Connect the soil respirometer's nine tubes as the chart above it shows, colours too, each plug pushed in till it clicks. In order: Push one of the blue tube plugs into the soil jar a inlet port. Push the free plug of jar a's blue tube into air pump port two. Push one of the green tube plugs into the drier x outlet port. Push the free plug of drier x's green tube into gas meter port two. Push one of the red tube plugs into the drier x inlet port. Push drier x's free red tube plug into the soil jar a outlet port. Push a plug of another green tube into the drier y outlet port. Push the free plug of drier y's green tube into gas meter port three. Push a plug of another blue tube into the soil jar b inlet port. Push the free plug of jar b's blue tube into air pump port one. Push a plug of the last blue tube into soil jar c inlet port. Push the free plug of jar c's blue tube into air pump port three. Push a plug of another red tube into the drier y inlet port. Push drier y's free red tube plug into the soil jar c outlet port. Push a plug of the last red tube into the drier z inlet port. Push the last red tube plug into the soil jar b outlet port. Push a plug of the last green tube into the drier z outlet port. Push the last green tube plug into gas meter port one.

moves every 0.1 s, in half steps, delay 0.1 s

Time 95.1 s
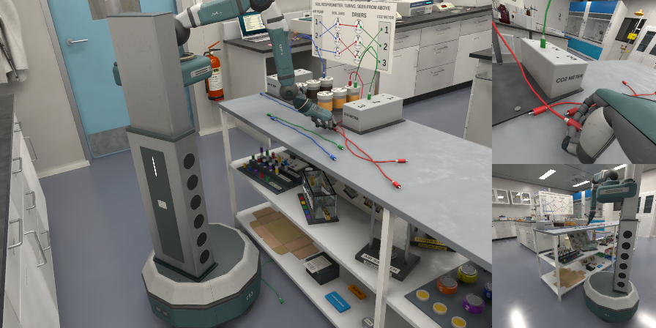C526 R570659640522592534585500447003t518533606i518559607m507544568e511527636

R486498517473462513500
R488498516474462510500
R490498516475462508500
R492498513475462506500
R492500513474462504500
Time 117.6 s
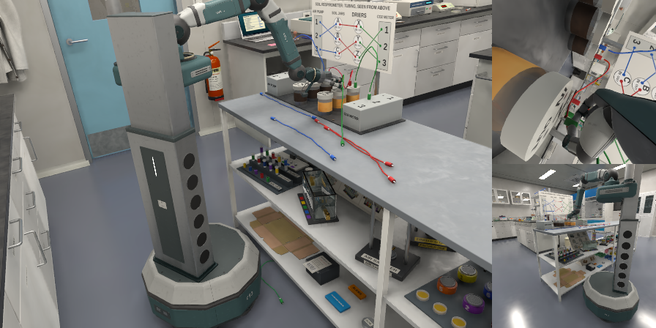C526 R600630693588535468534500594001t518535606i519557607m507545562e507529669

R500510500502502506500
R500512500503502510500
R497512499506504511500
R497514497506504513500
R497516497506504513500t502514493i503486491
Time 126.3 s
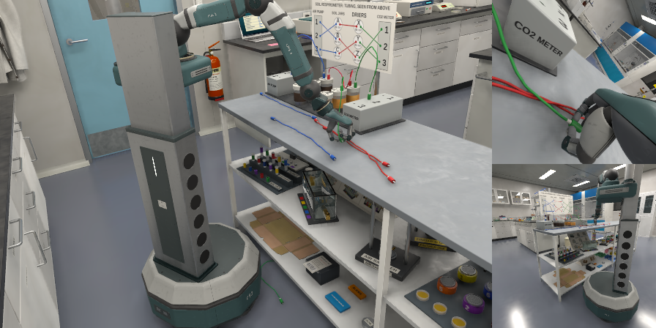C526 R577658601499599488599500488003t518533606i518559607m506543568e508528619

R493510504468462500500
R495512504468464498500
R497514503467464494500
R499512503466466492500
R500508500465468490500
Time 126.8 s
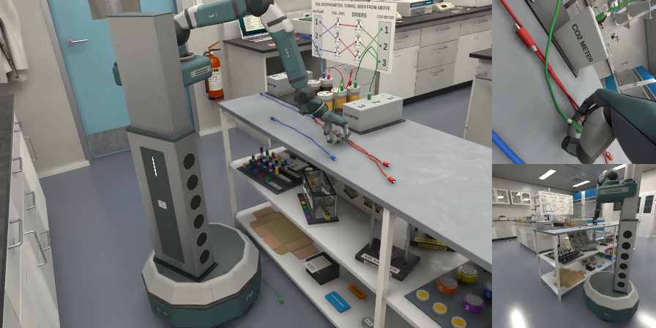C526 R576660601510591460597500524003t518533606i518558608m506544567e509530621

R498504501466472486500
R499502503466474486500
R499502503470480486500
R500502500479486488500
R500502500489494493500
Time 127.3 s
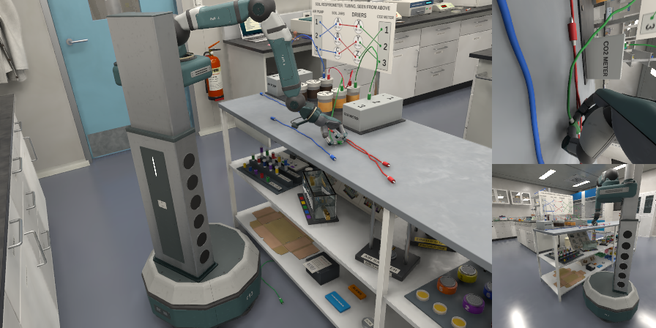C526 R577660601533573440588500548003t518534606i518558608m506544567e510535622

hold
R500502500500500500500
hold
Rt500503499i501496498
R500498500t500508497i502491495
R500494500t501513494i503486492m500500499
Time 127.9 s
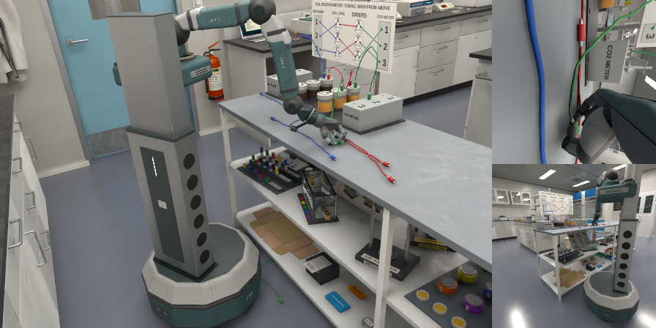C526 R577660601537569437586500550002t518534606i518558608m506544567e511536622

R500486500t501515493i503485491m500500498
R500476500i503485491m500500497
R500458500506504498500
R501440502511508494500m500501498
R501418502520514491500i503484490
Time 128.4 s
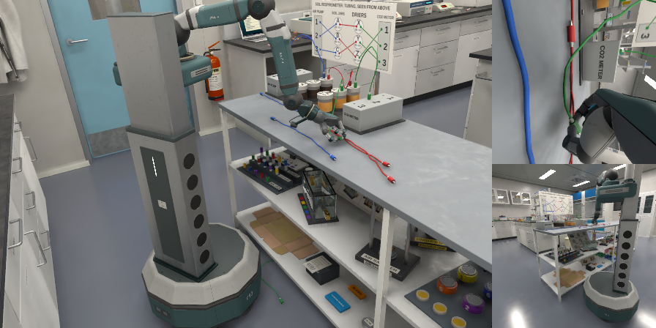C526 R577655601536570438587499549001t518535605i519558608m506544564e510531622

R501402504528520489500
R502388506533524485500
R500382506537526484500
R500378506539526484500
R502378508541526483500
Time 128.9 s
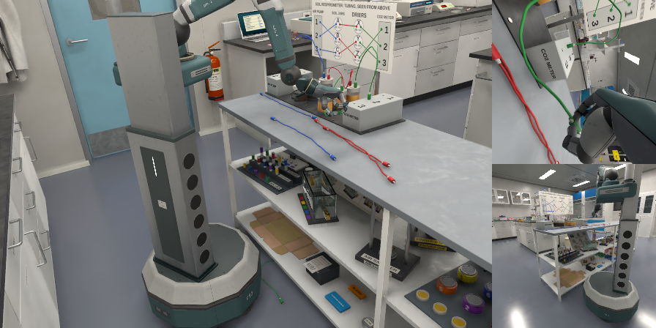C526 R577628603535580452593477529001t518535605i519557608m506545563e501508624

R507384515541524483500
R513392521543522482500
R523400533543520482500
R533410544543516482500
R543422558545514484500
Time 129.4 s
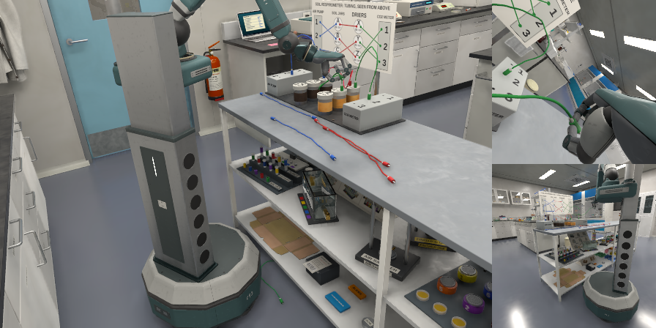C526 R580598609541589478590457496001t518535605i519557608m506545563e486488629

R553434569545510484500
R558452576546508486500
R561468581546506487500
R556488577546508487500
R546508567546508487500
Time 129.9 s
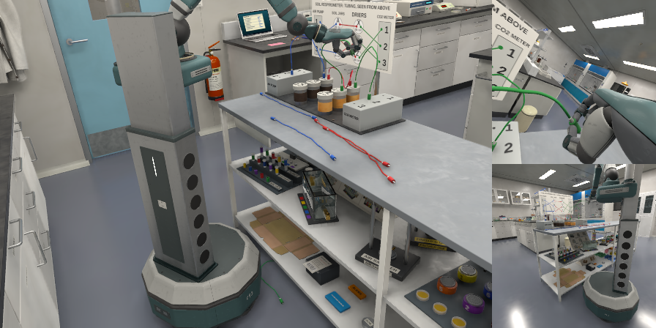C526 R594582629552585511582454467001t518535605i519557608m506545563e484485636

R535530556548510487500
R525548547549512489500
R515564533547512489500
R505576522543512491500
R498580513539512492500
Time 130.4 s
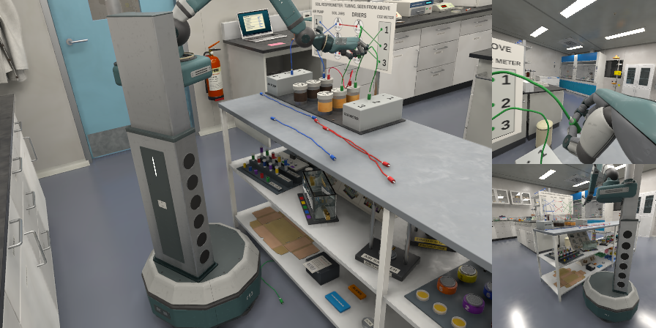C526 R603590644563567540573466441001t518535605i519557608m506545563e496496639

R494578508536510493500
R494574506532510494500
R495568506530508495500
R495562504526506496500
R494556502522506495500
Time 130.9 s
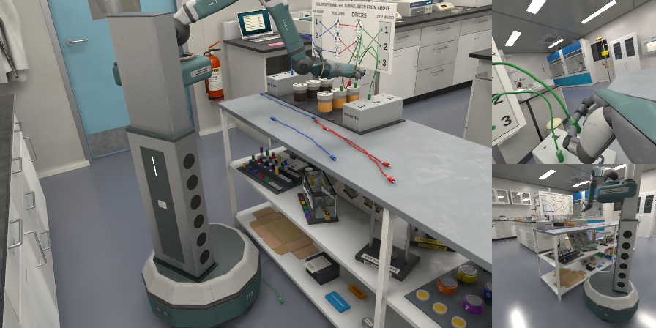C526 R603608647570549552566483427001t518535605i519557608m506545563e506514640

R494550502520504496500
R497544503516504497500
R498540501512504498500
R498534501510502499500
R498528501
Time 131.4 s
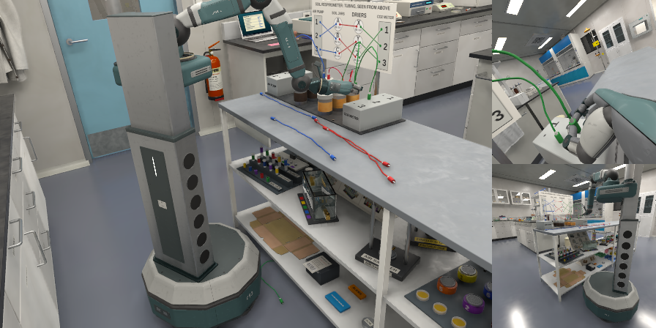C526 R602623648574536557562495422001t518535605i519557608m506545563e511527640

R500522500
R499518498t503514493i503484489
R499512498
R499506498
hold
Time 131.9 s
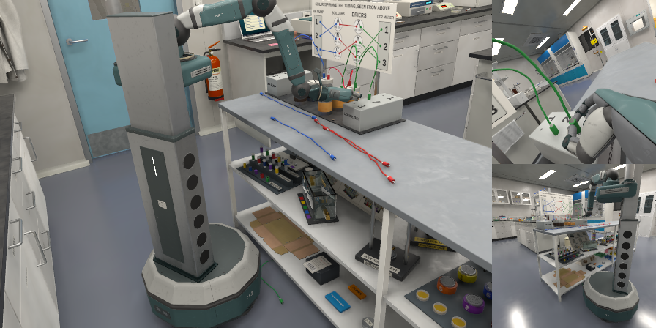C526 R602629648574535557562497421001t519535606i518557608m506545563e512532641

hold
hold
hold
hold
hold
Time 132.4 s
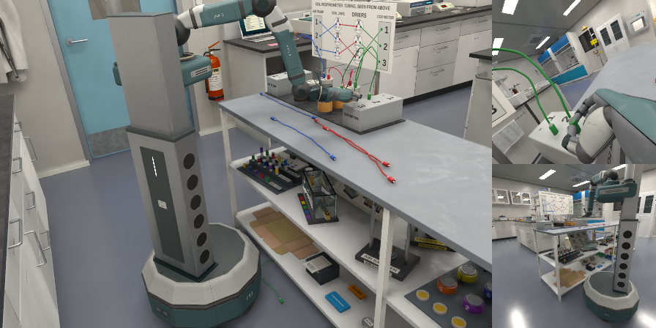C526 R602629648575535557562497421001t519535606i518557608m506545563e512532640

R500506500498500501500
R502514499497498503500
R503514501497500503500
R500512500
R498510501
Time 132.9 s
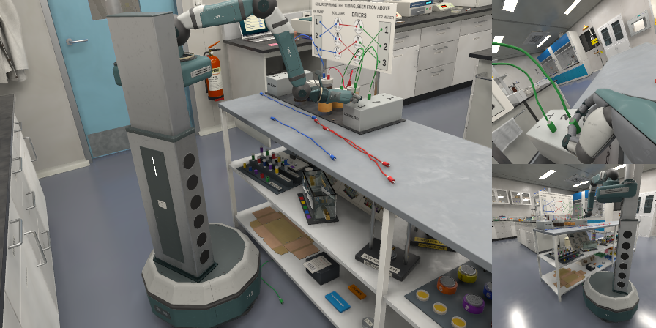C526 R602631648574537557562497422001t519535606i518557608m506545563e513534640

R500508500498500501500
R500510500494498508500
R498512501488496514500
R496512499484494516500t500514494
R496514499483494514500
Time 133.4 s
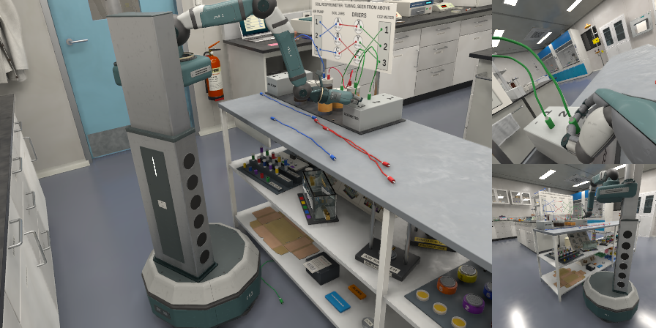C526 R602633648571543556563496423001t520535605i518557607m506545563e513533640

R496514499481494514500
R494518500481492514500
R492520501485494507500
R492524502492496501500
R493528504495498497500t498514492i503485491
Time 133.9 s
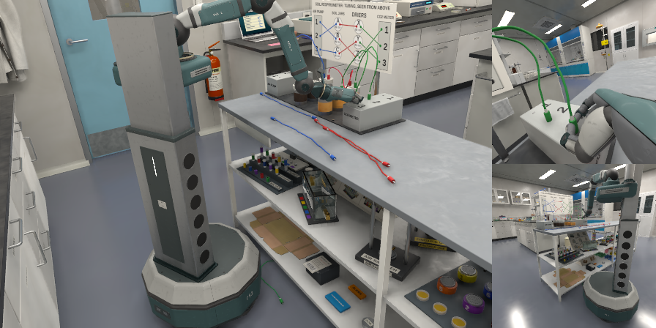C526 R602634648564557552568490428001t522536605i518557608m506545563e512529640

R493526504495498497500
R493528504495498497500
R493530504496498499500
hold
hold
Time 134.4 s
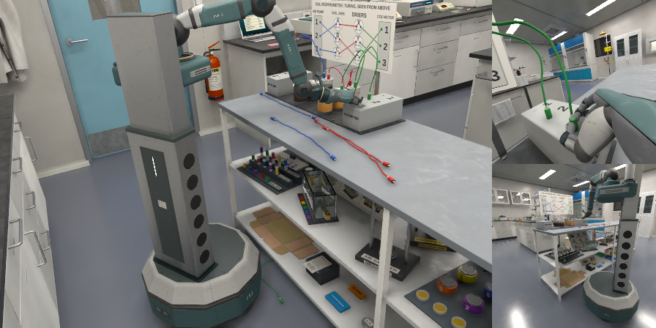C526 R601636648565557550569483430000t523536604i519558607m506545563e513533640

hold
hold
hold
R496518501507502510500
R498510501514506517500
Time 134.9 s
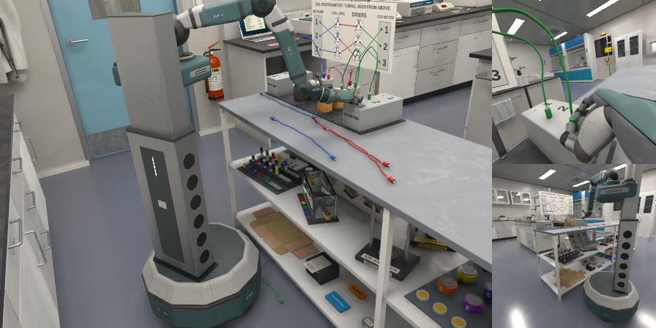C526 R601636648565557550569483430000t523537604i519558607m506545563e512533640

R500504500513506515500
R499502498509504510500t498511495i501488494
R500502500506502506500t500504498i500496498
Rt502500499i501501499
Rt502497499i500503499
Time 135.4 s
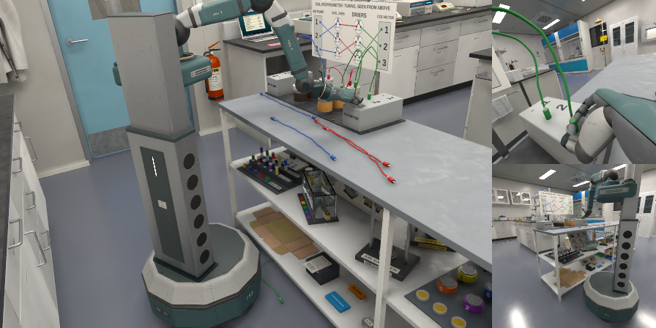C526 R601635648562558553568495426001t521535605i518558608m506545563e512528640

Rt501496501i500505500
hold
Rt500498500m500500501
Rt498499500i500501500m500499505
R497498499500500500500t496497500i499503500m500498507
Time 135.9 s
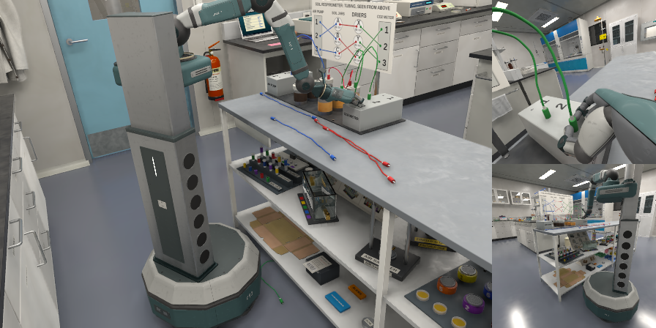C526 R601636648561559553567496426009t523531606i519563607m506545563e512529640

R491492490500502500500t496497501m500499507
R478482482t497498501m500500506
R460470479500504500500
R444464482496502501500
R429472495484492509500t499500500m500500501
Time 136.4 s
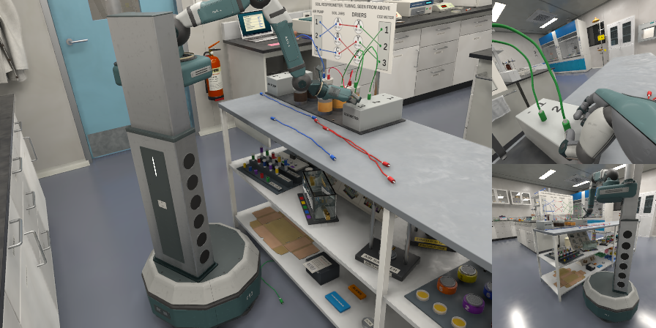C526 R596632645562559552566496425012t518528606i518566607m506544573e510523639

R420486511472482517500
R429500527465474522500
R444510536464470524500
R461520544465468523500
R471524549467464521500
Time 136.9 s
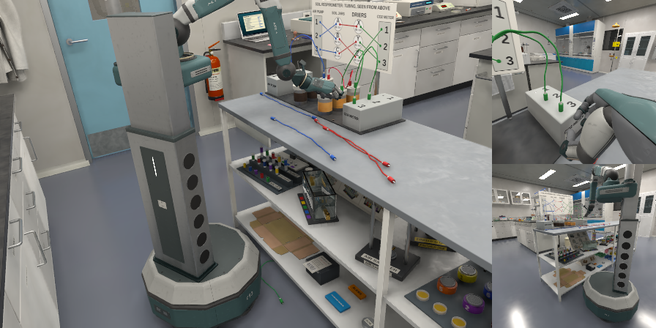C526 R577630647544579543578490439012t517528606i518566607m506544574e504509640

R478528551468464518500
R483530554470462518500
R484534555470460518500
R483536554472460517500
R484540549475464514500
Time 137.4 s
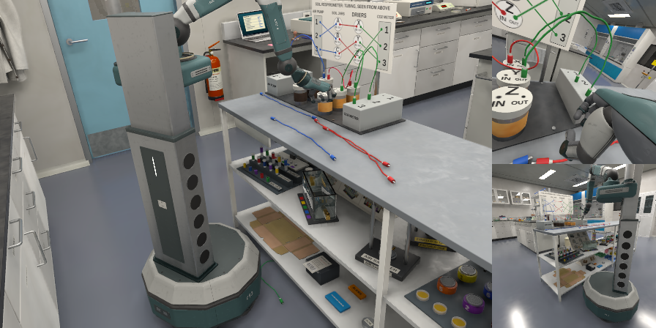C526 R570638660516595527596491473012t517528606i518566607m506544574e504509648

R487542544479468513500
R489542537484474509500
R489538531489480506500
R490534522493488504500
R492528515499494503500
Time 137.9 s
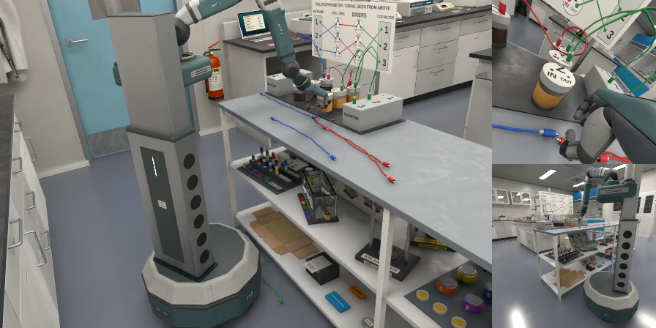C526 R566650670501599511600499501012t517528606i518566607m506544574e506515655

R495522510500498500500
R496516508
hold
R501502502500500500500
hold
